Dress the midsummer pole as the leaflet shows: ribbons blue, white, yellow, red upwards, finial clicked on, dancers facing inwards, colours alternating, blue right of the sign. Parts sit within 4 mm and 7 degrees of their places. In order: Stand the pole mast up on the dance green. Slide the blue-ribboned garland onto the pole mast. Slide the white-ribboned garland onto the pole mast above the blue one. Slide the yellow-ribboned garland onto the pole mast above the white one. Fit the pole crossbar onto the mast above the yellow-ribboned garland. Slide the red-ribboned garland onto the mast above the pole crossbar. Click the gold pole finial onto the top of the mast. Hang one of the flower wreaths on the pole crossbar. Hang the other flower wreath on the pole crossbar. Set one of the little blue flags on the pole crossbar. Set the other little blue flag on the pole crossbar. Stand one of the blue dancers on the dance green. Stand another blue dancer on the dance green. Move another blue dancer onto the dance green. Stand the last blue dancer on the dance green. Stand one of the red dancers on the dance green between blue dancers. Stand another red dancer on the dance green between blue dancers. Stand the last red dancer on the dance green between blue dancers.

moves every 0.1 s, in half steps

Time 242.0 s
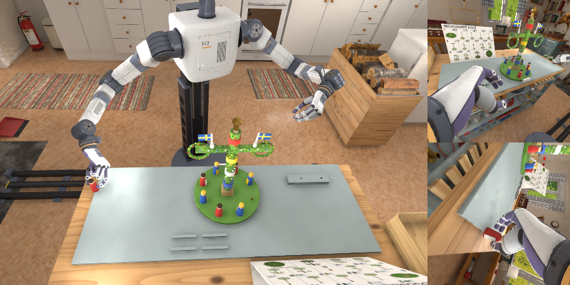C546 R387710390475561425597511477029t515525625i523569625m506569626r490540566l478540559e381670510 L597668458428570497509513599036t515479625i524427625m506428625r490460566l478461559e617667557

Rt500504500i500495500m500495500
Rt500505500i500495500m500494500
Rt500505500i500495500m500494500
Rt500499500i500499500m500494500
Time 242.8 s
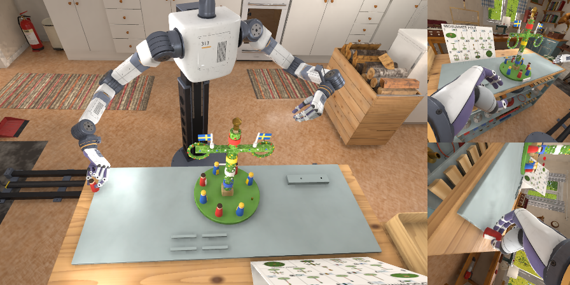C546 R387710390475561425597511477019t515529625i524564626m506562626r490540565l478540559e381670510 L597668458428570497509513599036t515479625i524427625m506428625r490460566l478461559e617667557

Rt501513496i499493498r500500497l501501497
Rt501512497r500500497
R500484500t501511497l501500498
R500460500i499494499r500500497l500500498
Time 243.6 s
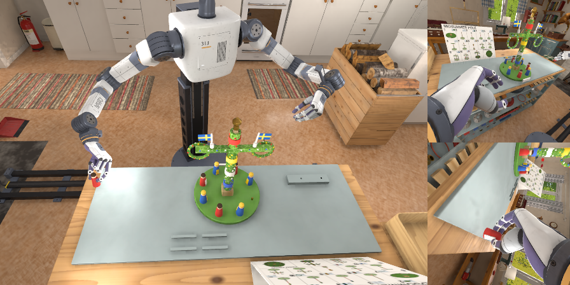C546 R394700391476561424597511478019t515529625i524563626m506562626r490541558l479540553e379666511 L597668458428570497509513599036t515479625i524427625m506428625r490460566l478461559e617667557

R590474508502494500500t502509497r500501498l500501498
R594474509502492500500
R594476509500492500500m500496498r500501499
R593478511500494500500t501509498r499501500
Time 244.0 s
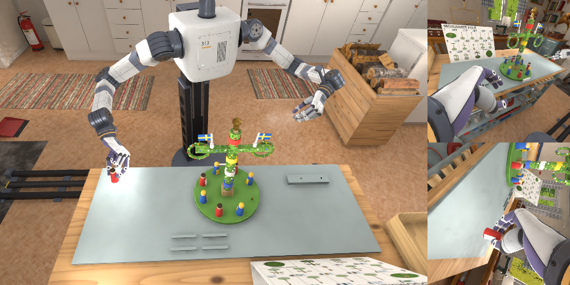C546 R413694392479561424598512483019t515529624i524563626m506562625r490542556l478541551e378666509 L597668458428570497509513599036t515479625i524427625m506428625r490460566l478461559e617667557

R595478511500494500500
R596478509502492502500
R594480509502492502500
R592480509502494500500
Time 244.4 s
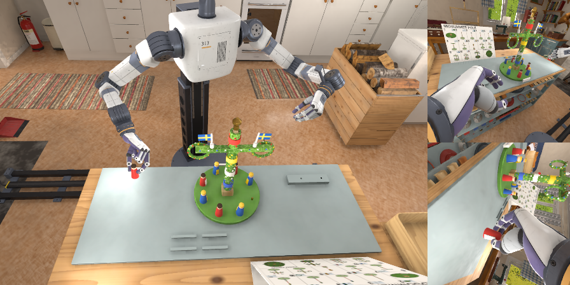C546 R433690395482562423598514488019t515529624i524563626m506562625r489542557l478541551e380669502 L597668458428570497509513599036t515479625i524427625m506428625r490460566l478461559e617667557

R593478511500494500500
R595478511500492500500
R595480511502492500500e529526438
R594482509502494500500
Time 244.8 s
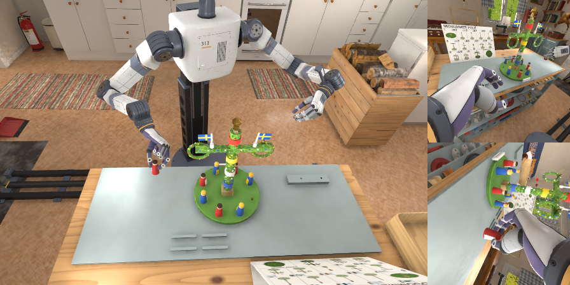C546 R453685397485562423599514493019t515529624i524563626m506562625r489542557l478541551e384673491 L597668458428570497509513599036t515479625i524427625m506428625r490460566l478461559e617667557

R596486509500494500500
R595486511500494500500
R595486511502494500500e561532434
R595488511502494500500e573536439
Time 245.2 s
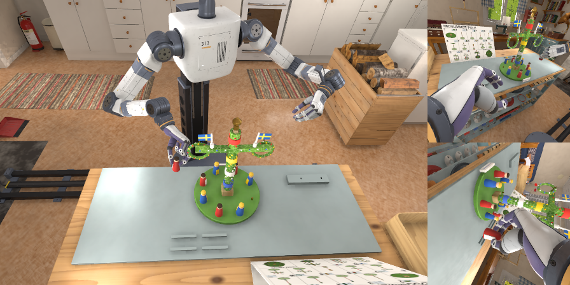C546 R474682399488562423599515496019t515529624i524563626m506562625r489542557l478541551e395680476 L597668458428570498509513599036t515479625i524427625m506428625r490460566l478461559e617667557

R598492509500494500500e580536444
R596494509500494500500e584532450
R595494511502494500500e590530454
R595496511502494500500e593524463
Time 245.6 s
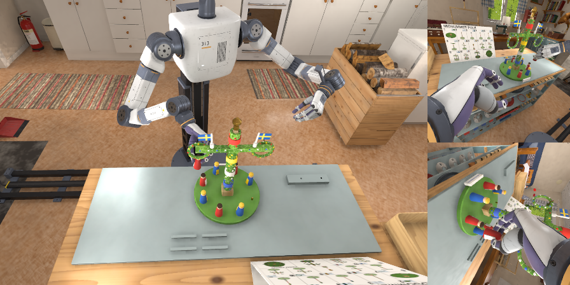C546 R494681401490563423599515500019t515529624i524563626m506562625r489542557l478541551e413687465 L597668458428570497509513599036t515479625i524427625m506428625r490460566l478461559e617667557

R597500511
R595502511500496500500
R597504511500496500500
R596506509500496500500
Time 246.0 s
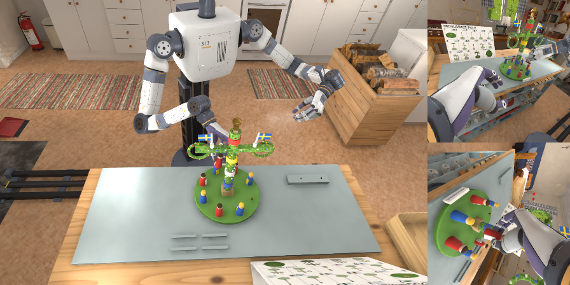C546 R515681403492563423599516503019t515529624i524563626m506562625r489542557l478541551e432690459 L597668458428570497509513599036t515479625i524427625m506428625r490460566l478461559e617667557

R595510511
R595514511500498500500
R593516511
R593518511500498498500e561488482
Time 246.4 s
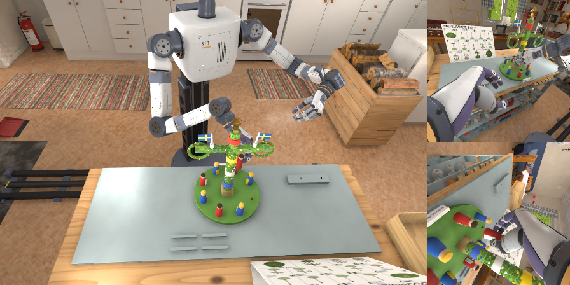C546 R535684405493563423599516504019t515529624i524563626m506562625r489542557l478541551e450691458 L597668458428570497509513599036t515479625i524427625m506428625r490460566l478461559e617667557

R596522509e549474463
R594524505e544462451
R590526500500498498500e551466464
R591528494
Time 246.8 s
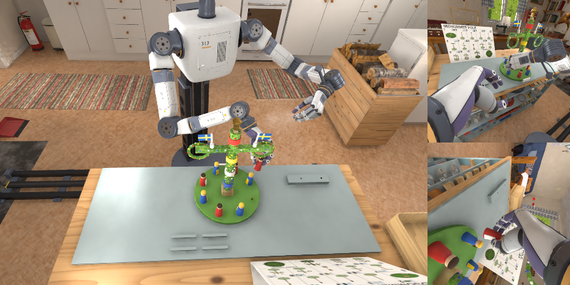C546 R555689406493563422599516504019t515529624i524563626m506562625r489542557l478541551e461685450 L597668458428570497509513599036t515479625i524427625m506428625r490460566l478461559e617667557

R575530483500498496500
R556528468
R514524449498500494500
R471516436499500492500
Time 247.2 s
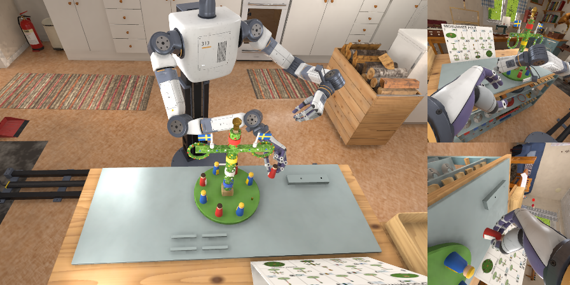C546 R568694400495563422599514505019t515529624i524563626m506562625r489542557l478541551e470682449 L597668458428570497509513599036t515479625i524427625m506428625r490460566l478461559e617667557

R437512429498500494500
R427508431498502494500
R428506437498502494500
R434508441498502494500
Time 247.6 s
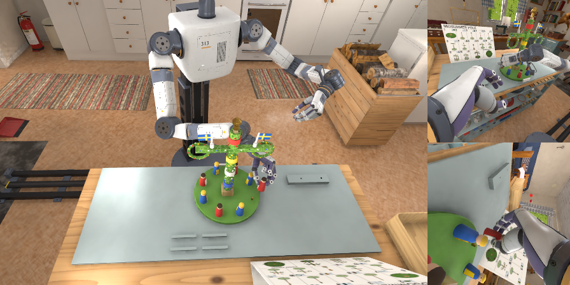C546 R554696386497562422600509503019t515529624i524563626m506562625r489542557l478541551e456682445 L597668458428570497509513599036t515479625i524427625m506428625r490460566l478461559e617667557

R451514456
R472524474
R489522491
R498510498
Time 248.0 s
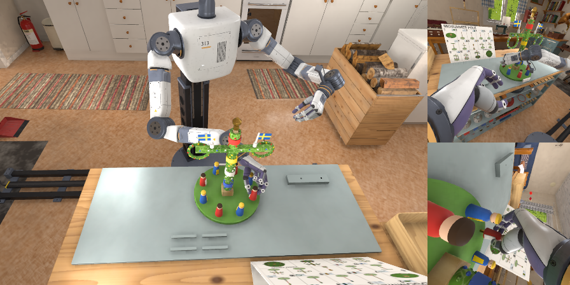C546 R546700379498562421600508503019t515529624i524563626m506562625r489542557l478541551e450682445 L597668458428570497509513599036t515479625i524427625m506428625r490460566l478461559e617667557

hold
hold
hold
R500502500502500498500
R500504500506502494500
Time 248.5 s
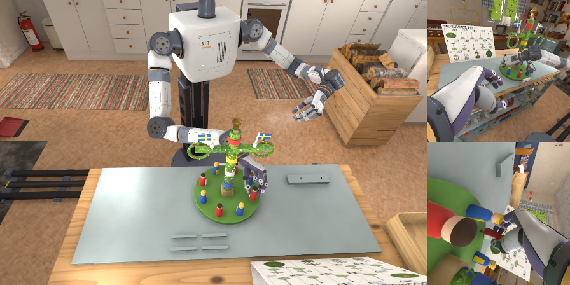C546 R547701379498562422600507503019t515529624i524563626m506562625r489542557l478541551e450682445 L597668458428570497509513599036t515479625i524427625m506428625r490460566l478461559e617667557

R500508500
R500510500502500496500
R500512500500500498500
R498512500
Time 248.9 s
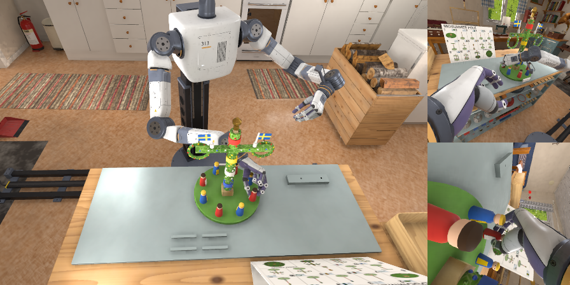C546 R547703379499564423600505502019t515529624i524563626m506562625r489542557l478541551e449683446 L597668458428570497509513599036t515479625i524427625m506428625r490460566l478461559e617667557

R500512500
R500508500
hold
hold
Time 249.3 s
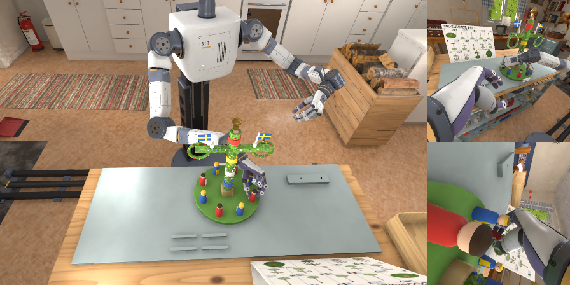C546 R547704379499564423600505502019t515529624i524563626m506562625r489542557l478541551e449683446 L597668458428570497509513599036t515479625i524427625m506428625r490460566l478461559e617667557

Rt500505499i500497499m500498499
Rt500501500i500499500m500499500
Rt500498500i500502500m500502500
Rt500496500i500504500m500504500
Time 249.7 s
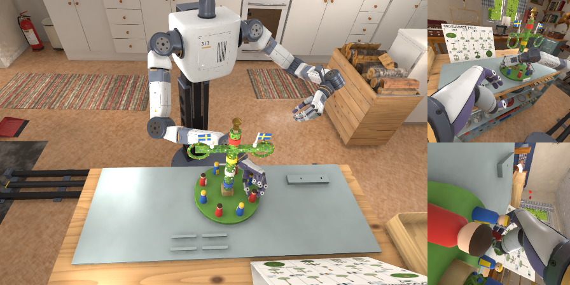C546 R547704379499564423600505502021t515528625i524564626m506563626r489542557l478541551e449683446 L597668458428570497509513599036t515479625i524427625m506428625r490460566l478461559e617667557

Rt500493500i500509500m500509500r500499501l500499501
R500498502t500493500i500509500m500509500r500499504l500499504
R501486516t500496500i500506500m500506500l500499503
R504474532t500499500i500501500l501498503
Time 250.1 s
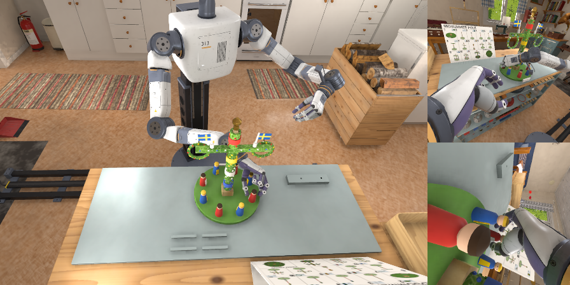C546 R547703381499564423600505502037t515521625i524573626m506572625r490541560l478540554e449683446 L597668458428570497509513599036t515479625i524427625m506428625r490460566l478461559e617667557

R517466539496494504500r501498504l501498503
R537460539491488509500l501499503
R567450539485482515500r500499503l501499502
R593444543480476521500r500500502l501500502
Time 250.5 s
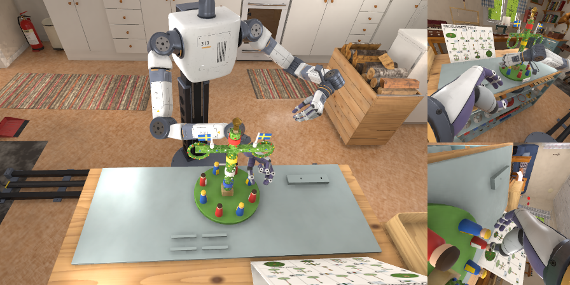C546 R554694389501559419599511510036t515521625i524572626m506572625r490539564l479539558e454682445 L597667458428570497509513599036t515479625i524427625m506428625r490460566l478461559e617667557

R609440548478470523500
R611440548478470521500r500500502
R609440546479472517500r500501501l500501501
R601444543483476513500
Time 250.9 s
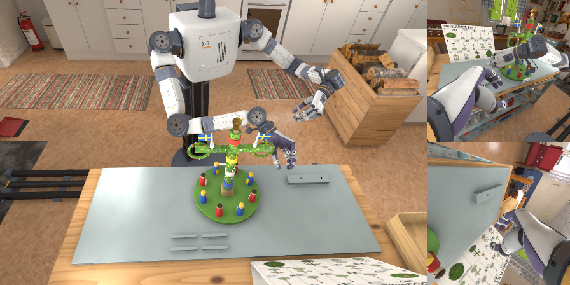C546 R578681398511546412592528526036t515521625i524572626m506572625r490540566l479539559e474672441 L597668458428570497509513599036t515479625i524427625m506428625r490460566l478461559e617667557

R580456536487480509500
R554470524492486505500
R525484512496492502500
hold
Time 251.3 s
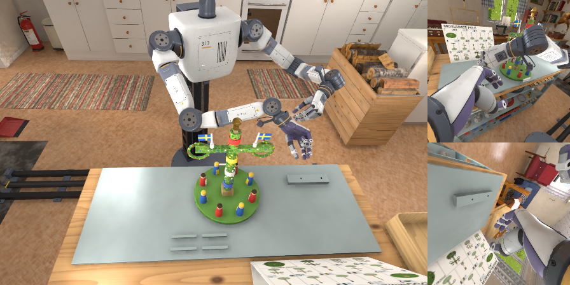C546 R591674404518540410587535534036t515521625i524572626m506572625r490540566l479539560e484666441 L597668458428570497509513599036t515479625i524427625m506428625r490460566l478461559e617667557

R500500500
hold
R500500500
R500494500e502494500 L500494500e500494500
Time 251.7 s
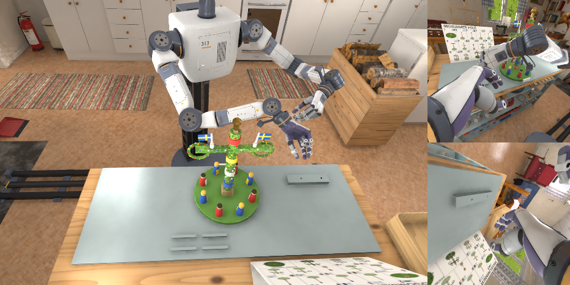C546 R591674404519540411587535534036t515521625i524572626m506572625r490540566l479539560e484666441 L597668458428570497509513599036t515479625i524427625m506428625r490460566l478461559e617667557

R500482500e502482500 L500482500e500482500
R500470500e502470500 L500470500e500470500
R500458500e502460500 L500460500e500460500
R500450500e502454498 L500450500e502454498
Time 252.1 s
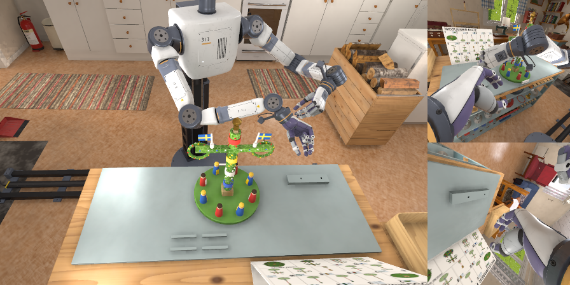C546 R591668404519540411587535534036t515521625i524572626m506572625r490540566l479539560e484660441 L597662458428570497509513599036t515479625i524427625m506428625r490460566l478461559e617661557

R500448500e502452498 L500448500e502454498
R498452500e502454498 L500450500e502456500
R498458500e500458500 L500458500e500458500
R500460500e500458502 L500460500e500458502
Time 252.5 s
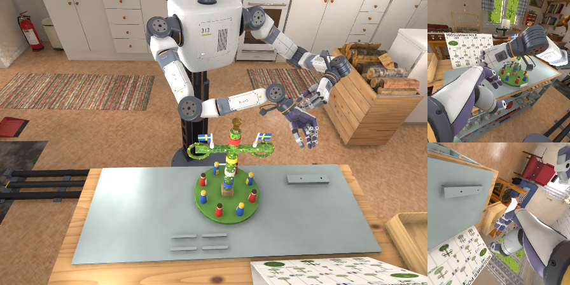C546 R591657404519541411587535534036t515521625i524572626m506572625r490540566l479539560e484650440 L597651458428570497509513599036t515479625i524427625m506428625r490460566l478461559e618651557

R500456500e502456500 L500458500e500458500
R500458500e502456500 L500458500e500458500
R500460500e500458500 L500460500e500458500
R500460500e500458502 L500458500e500458500
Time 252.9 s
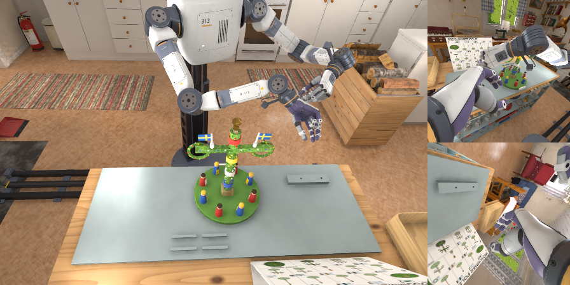C546 R591648404519541411587535534036t515521625i524572626m506572625r490540566l479539560e484641440 L597642458428570497509513599036t515479625i524427625m506428625r490460566l478461559e618642557

R500456500e502456500 L500456500e500458500
R500458500e500458500 L500458500e500458500
R500458500e500458500 L500458500e500458500
R500460500e500458500 L500460500e500458500
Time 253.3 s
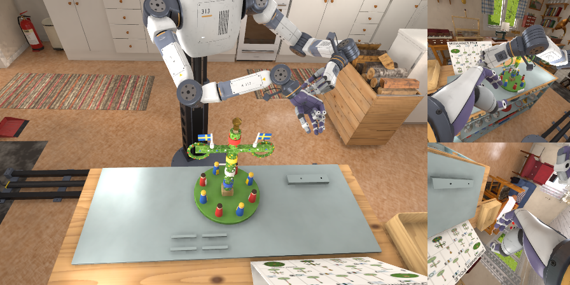C546 R591639404519541411587535534036t515521625i524572626m506572625r490540566l479539560e485632440 L597633458428570497509513599036t515479625i524427625m506428625r490460566l478461559e618633557

R500458500e500458500 L500458500e500458500
R500464500e500460502 L500464500e498460502
R500474500e498466504 L500474500e496466504
R500488500 L500488500
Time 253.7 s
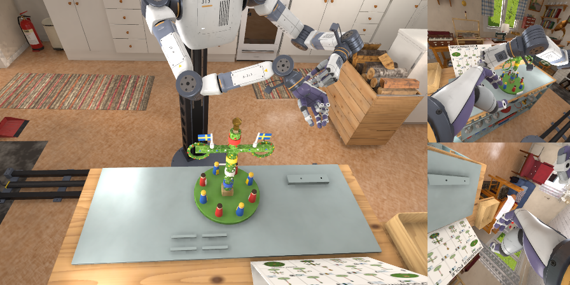C546 R591632404519541411587535534036t515521625i524572626m506572625r490540566l479539560e484624441 L597625458428570497509513599036t515479625i524427625m506428625r490460566l478461559e617625557

hold
hold
hold
hold
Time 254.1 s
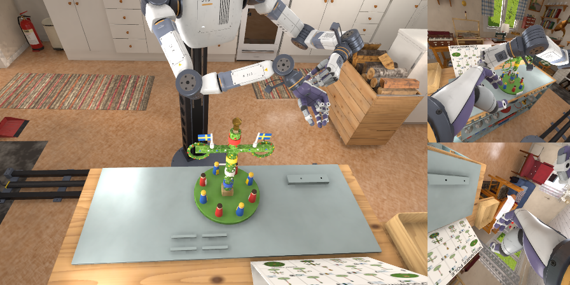C546 R591632404519541411587535534036t515521625i524572626m506572625r490540566l479539560e484624441 L597625457428570497509513599036t515479625i524427625m506428625r490460566l478461559e617624557

R490490497510512497500t500503500i500497500m500497500e506492498
R482480495521526493500t500505499i500496499m500498499e509478489
R473466492533542490500t500509498i499494499m500496499r500500497l500500498e512462479
R463462487543554487500t500501500i500499500m500499500r500500501l500499500e516458479
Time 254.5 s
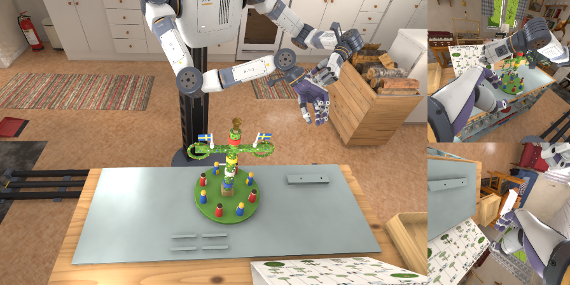C546 R587628403506552415594527523028t515526624i524568625m506570625r490541565l479539559e485619438 L597625458428570497509513599036t515479625i524427625m506428625r490460566l478461559e617624557

R455458483549560483500i500501500r500500501l500500501e512456479 L500500500
R449462478549564481500l500500501e509468485
R440468472543566481500
R430476465542568479500
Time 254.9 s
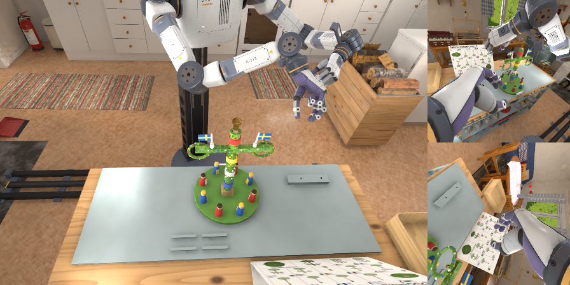C546 R575621399481579441598512485030t515525624i524569625m506569625r490541566l479539560e487613435 L597625458428570497509513599036t515479625i524427625m506428625r490460566l478461559e617624557

R421488458536570477500e479504490
R415498456530574476500e454492473
R415502460522576476500e439478458
R420500468516576475500e435470455
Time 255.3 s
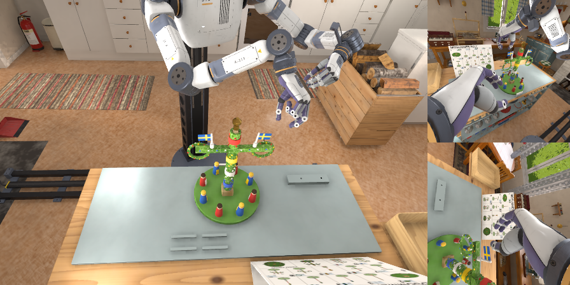C546 R558621392474593473579504439030t515524625i524569625m506569625r490541566l479539560e479612430 L597625458428570497509513599036t515479625i524427625m506428625r490460566l478461559e617624557

R427502479512574477500e442470464
R439502486507568480500e454472473
R455508491505554484500e469490486
R470516494505534490500e482508499
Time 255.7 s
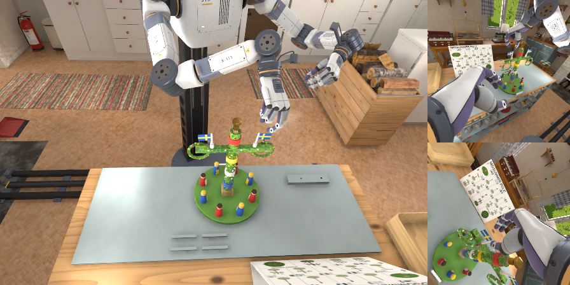C546 R545622389480598490541499409030t515524625i524569625m506569625r490541566l479539560e468607424 L597625458428570497509513599036t515479625i524427625m506428625r490460566l478461559e617624557

R480528495502518496500
R488536497
R496526500
R498510500
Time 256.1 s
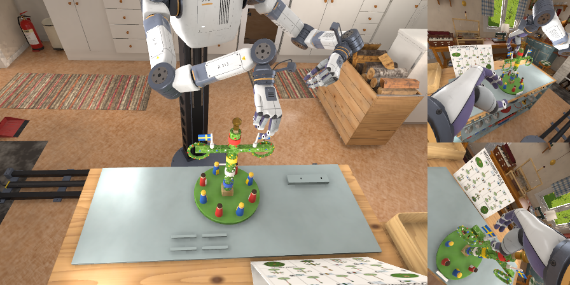C546 R542628389481598493534500406030t515524625i524569625m506569625r490541566l479539560e465611425 L597625458428570497509513599036t515479625i524427625m506428625r490460566l478461559e617624557

hold
R500500500
R500502500
R498514498
R496528496
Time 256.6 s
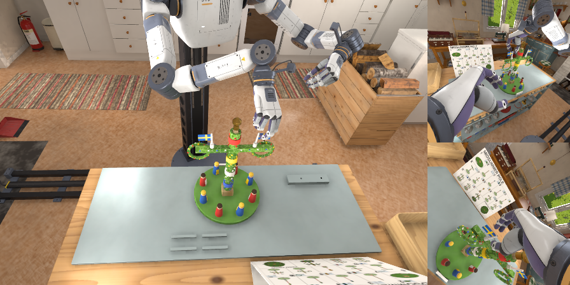C546 R542629388481598493534500406030t515524625i524569625m506569625r490541566l479539560e465612426 L597625458428570497509513599036t515479625i524427625m506428625r490460566l478461559e617624557

R494538496502500498500
R492542497
R492540497
R494536498
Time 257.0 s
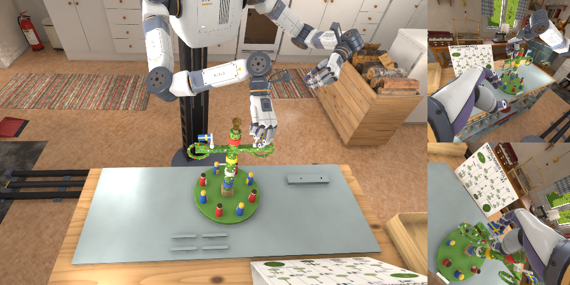C546 R540637388482598494534500406030t515524625i524569625m506569625r490541566l479539560e462616427 L597625458428570497509513599036t515479625i524427625m506428625r490460566l478461559e617624557

R496526498
R496520500t500506500i500496500m500495500
R498510500
Rt500506500i500496500m500495500
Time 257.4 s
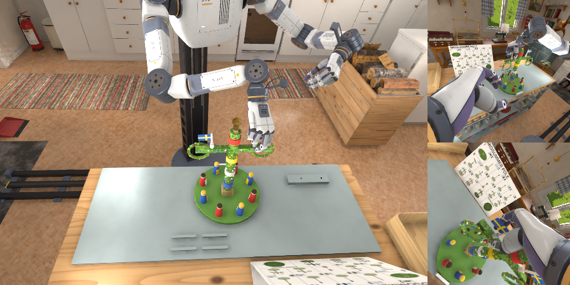C546 R539642387482598494534500406023t515528625i524566625m506566625r490541566l479539560e461618428 L597625458428570497509513599036t515479625i524427625m506428625r490460566l478461559e617624557

Rt500505500i500495500m500495500
Rt500505500m500495500
Rt500505500i500495500m500495500
Rt500505500i500495500m500495500
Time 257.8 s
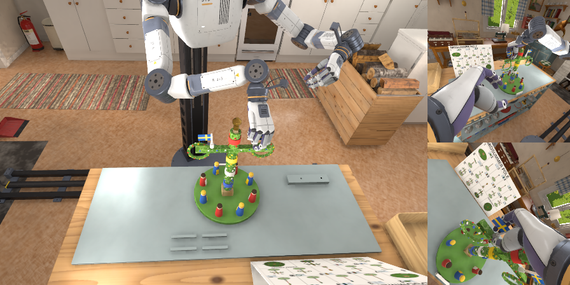C546 R539642387482598494534500406012t515534625i524561625m506560625r490541566l479539560e461618428 L597625458428570497509513599036t515479625i524427625m506428625r490460566l478461559e617624557

Rt500505500i500495500m500495500
Rt500503500i500495500m500495500
Rt500500499i500495500m500500499
Rt500506498i499499499m500498498r500500499
